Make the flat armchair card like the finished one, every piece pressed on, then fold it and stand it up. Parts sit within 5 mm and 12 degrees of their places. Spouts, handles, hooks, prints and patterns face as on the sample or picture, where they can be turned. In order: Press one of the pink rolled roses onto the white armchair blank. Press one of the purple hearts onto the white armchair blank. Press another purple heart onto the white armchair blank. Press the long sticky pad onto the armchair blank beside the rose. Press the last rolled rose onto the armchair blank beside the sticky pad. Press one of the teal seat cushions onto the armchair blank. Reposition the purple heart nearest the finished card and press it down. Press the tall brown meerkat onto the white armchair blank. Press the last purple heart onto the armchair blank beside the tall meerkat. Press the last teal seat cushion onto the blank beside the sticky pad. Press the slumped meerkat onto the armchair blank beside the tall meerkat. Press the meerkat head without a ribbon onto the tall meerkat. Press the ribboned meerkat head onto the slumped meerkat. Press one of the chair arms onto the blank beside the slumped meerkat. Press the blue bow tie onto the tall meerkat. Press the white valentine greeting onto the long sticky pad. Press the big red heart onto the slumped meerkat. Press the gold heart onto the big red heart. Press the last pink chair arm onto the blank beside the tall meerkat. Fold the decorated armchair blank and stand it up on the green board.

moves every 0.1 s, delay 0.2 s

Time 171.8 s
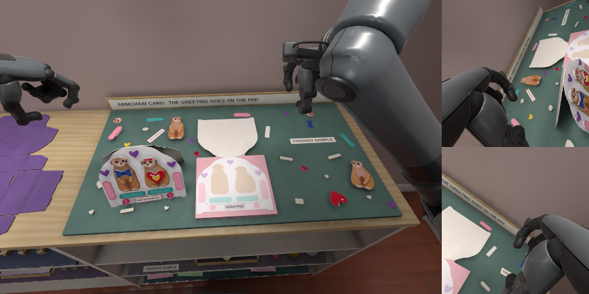C551 R540573346500600500498500600025t517518607i526574609m506544575r487540567e601586292 L418573338500600500438500422024t517481607i526426609m506456575r487460567e374562244

R549520507491493495500e528493471
R561522505490490495500e532489463
R569520501490488496500e534483458
R573513497491485498500e533475455
R568506494494482500500e529467456
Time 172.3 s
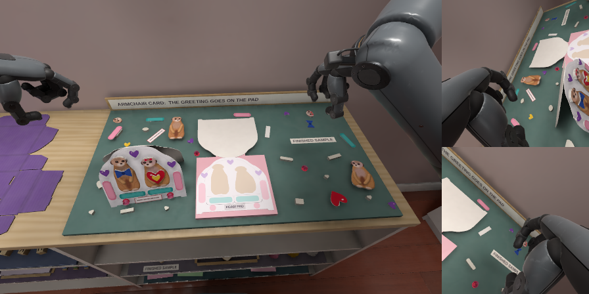C551 R562582349508599487487514598024t517519607i526574609m506544575r487540567e613583279 L418573338500600500438500422024t517481607i526426609m506456575r487460567e374562244

R554498492497479503500e523464460
R538491493501478506500e516463469
R524484497505479508500e511465475
R513481500507481509500e507468481
R507480502508484508500e504472487
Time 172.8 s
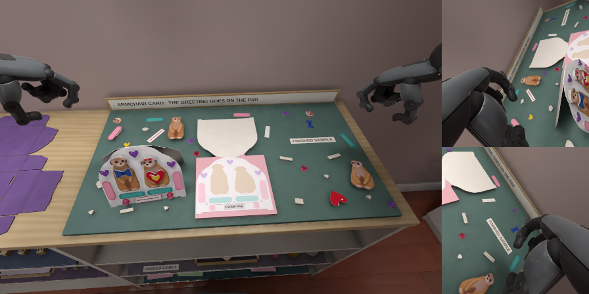C551 R594584346511598482454521586024t517518607i526574609m506544575r487540567e627566257 L418572338500600500438500422024t517481607i526426609m506456575r487460567e374562244

R504481503508488506500e502477491
R502484503507491505500e501482493 Le500498500
R500489503505495503500e500488496
R500496501502498501500e500496499
hold
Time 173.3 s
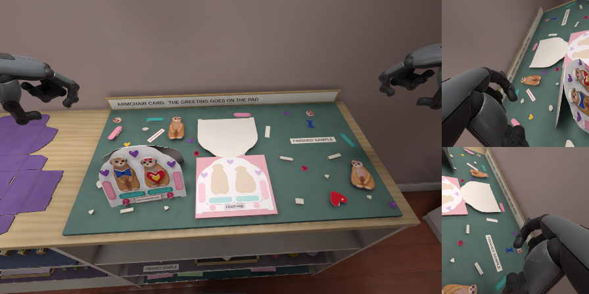C551 R598574348501600498430502571024t517518607i526574609m506544575r487540567e630552250 L418572338500600500438500422024t517481607i526426609m506456575r487460567e374562244

hold
hold
R502514496500506500500t500501500i500499500 L511508505500506500500t500499500i500501500
R504528491500512500500t500505500i500495500 L524517511500513500500t500495500i500505500
R508542487500518500500 L538525516500520500500
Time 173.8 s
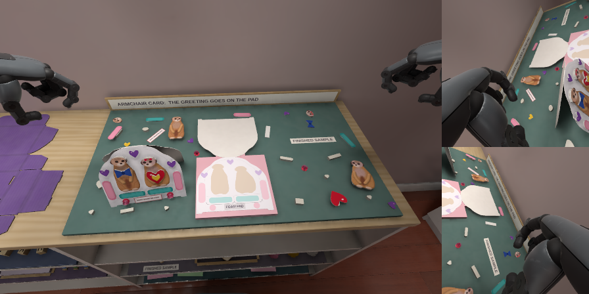C551 R598572348500600500429500570024t517518607i526574609m506544575r487540567e629551250 L418572338500600500438500422024t517481607i526426609m506456575r487460567e374562244

R510551483500523500500i500495500 L547530519501525500500i500505500e505498538
R511555480500527500500t500502500i500496500 L551532519501526499500i500505500
R511552479500529500500 L553531518501526499500t500499500
R511548478500529500500t500502500 L554530516501525499500t500498500
R511544478500528499500t500498500 L555528515501524499500t500497500
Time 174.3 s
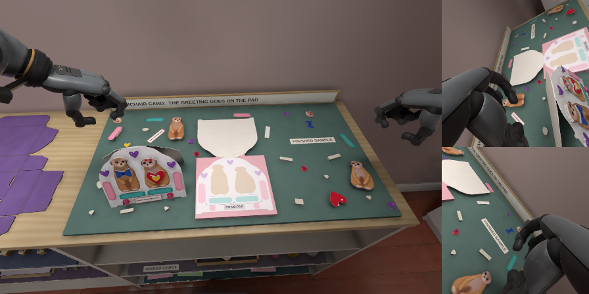C551 R602596341500600500459500591016t517523607i526568609m506544575r487540567e628566233 L438587346500600499413499450016t517476607i526432609m506456575r487460567e376562261

R512541476500526499500t500501500i500497499m500500498r500500498 L556527513501523500500t500499500i500502499m500500499r500500499
R514538474500521499500t500499500i500499500m500500499r500500499 L557526511501521500500i500500499m500501500
R517537469500512500500t500502500i500498499m500500499 L558524509501518500500t500499500i500499500m500501500
R518535466i500501500m500500501r500500501 L558522508501516500500i500499501m500500501
R514529474 L558521506501515499500
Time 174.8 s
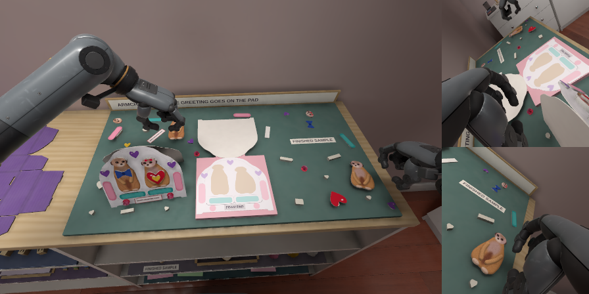C551 R609620328500600500508500600014t517524607i526565609m506544574r487540566e621576214 L467603355500600499400500492012t518474608i526435608m506456574r487460567e392576287

R508521486t500501500 L559520503501512499500
R504512495 L559518502501509500500
R501504498 L559517500500507500500
L560515497500504499500
L560513495501502499500
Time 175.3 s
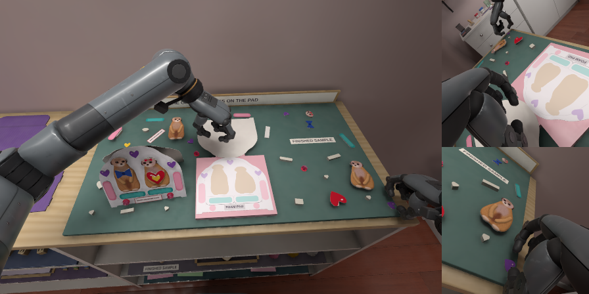C551 R615633317500600500511500599013t518526607i526566609m506544575r487540566e614579203 L500614358499600500402499517011t518473608i526434609m506456575r487460566e415582304

L560510493501500499500
L560509491501498499500
L561508489501495499500
L560507487501494499500e540498503
Re502498501 L558508485500493499500
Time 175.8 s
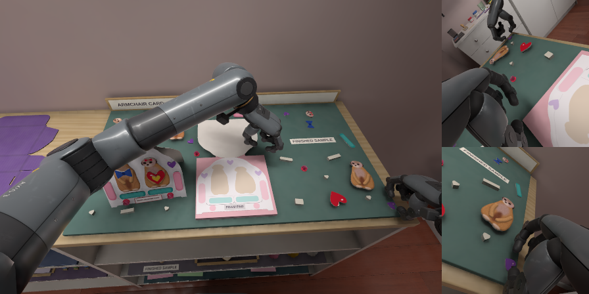C551 R615633317500600500511500599012t518526607i526566609m506544575r487540566e614579203 L533622355499600500402499522011t518473608i526434609m506456575r487460566e440583310

L553511484500493499500
L537515488501494499500
L520516494
L507510498
hold
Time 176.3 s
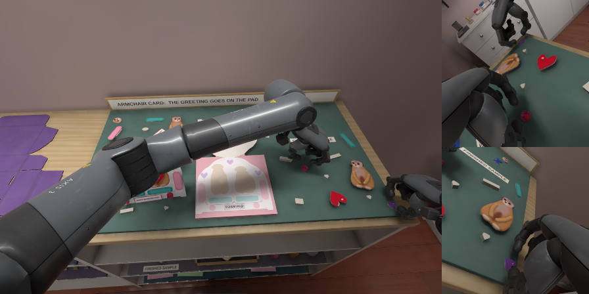C551 R615633317500600500511500599012t518526607i526566609m506544575r487540566e614578203 L561628348499600500401499511011t518473608i526434609m506456575r487460566e461582310

hold
hold
L499503502
L499507504
L499509503
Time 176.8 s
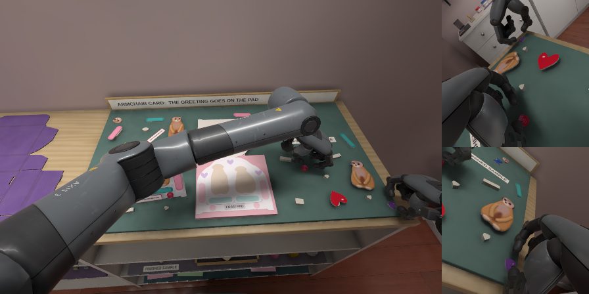C551 R615633317500600500511500599012t518526607i526566609m506544575r487540566e615578203 L563630347500600501401500510011t518473608i526434609m506456575r487460566e462583309

L499509501
R500500500 L500508500
L500506500
L500503500
hold
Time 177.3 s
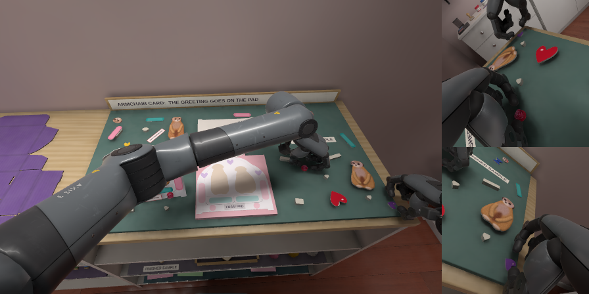C551 R615633317500600500511500599012t518526607i526566609m506544575r487540566e615578203 L563635349500600501401500510011t518473608i526434609m506456575r487460566e463584308

L499500500
hold
hold
hold
L500501500t500495500i500505500
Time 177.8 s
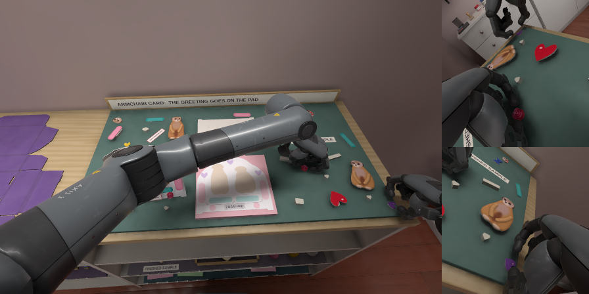C551 R615633317500600500511500599012t518526607i526566609m506544575r487540566e615578203 L563636349500600501400500510011t518473608i526434609m506456575r487460566e463585308

hold
L500501500i500506500
Li500506500
Lt500503500i500501499m500500499
Lt500500499i500502498m500500498r500500499
Li500502497m500500497r500500497
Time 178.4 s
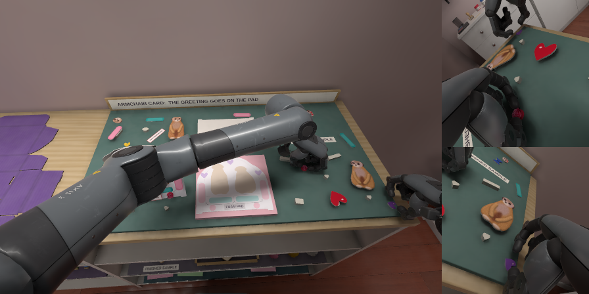C551 R615633317500600500511500599012t518526607i526566609m506544575r487540566e615578203 L563636349500600501400500510004t517469608i525440610m506456575r487460566e463585308

Lt501496499i500503499m500500497
Lm500500497r500500497
Li500503500m500500497r500500497
Lt500496499m500500497
Li499504499m500500497r500500497
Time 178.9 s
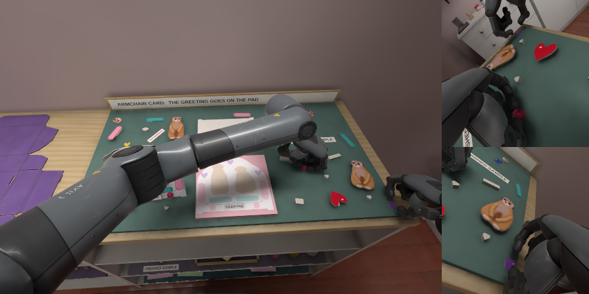C551 R615633317500600500511500599012t518526607i526566609m506544575r487540566e615578203 L563636349500600501400500510004t518469607i525441609m506456571r487460563e463585308

Lm500500497
Lm500500497r500499498
hold
hold
L500496500m500499499r500499499
